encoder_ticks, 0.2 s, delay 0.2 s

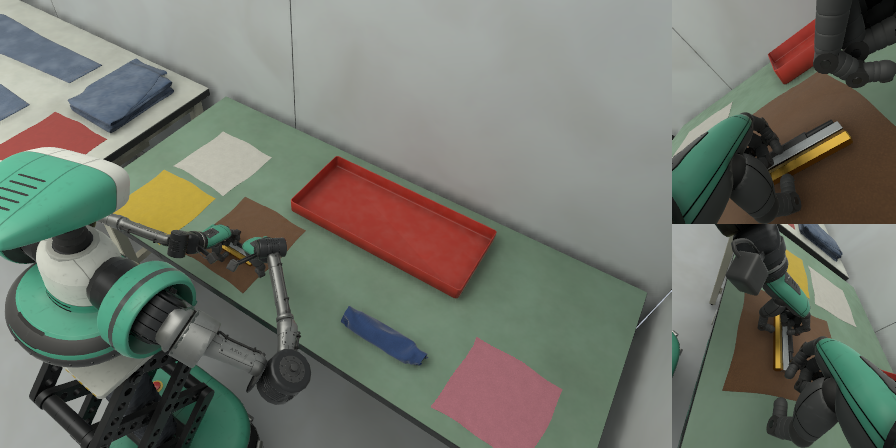R joints 32 61 -38 125 76 -63 -21, 396 -140 76, 0 0 -100, 39 92 0, 15, tips 17 26 106, 17 68 108, 6 44 74, -10 40 66, -21 39 59. L joints 44 32 -78 119 -7 -82 84, 434 -1 11, 25 -9 -96, -97 -2 -25, 15, tips 17 -26 106, 17 -68 108, 6 -44 74, -10 -40 66, -21 -39 60. Torso joints 253. Base. Camera -198 -805 1274, 55 36 -76, 58 -82 3
2414,2745,1619,3469,2913,1335,1812,15,17,26,106,17,68,108,6,44,74,-10,40,66,-21,39,59,2546,2409,1164,3402,1964,1118,3008,15,17,-26,106,17,-68,108,6,-44,74,-10,-40,66,-21,-39,60,253,0,0,2048

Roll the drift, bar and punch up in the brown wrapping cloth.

2416,2745,1620,3470,2913,1333,1813,15,17,26,106,17,67,108,6,44,74,-10,41,66,-21,39,59,2576,2439,1177,3458,2020,1106,2971,16,17,-25,106,17,-68,108,6,-44,74,-10,-40,66,-21,-39,60,252,0,0,2048
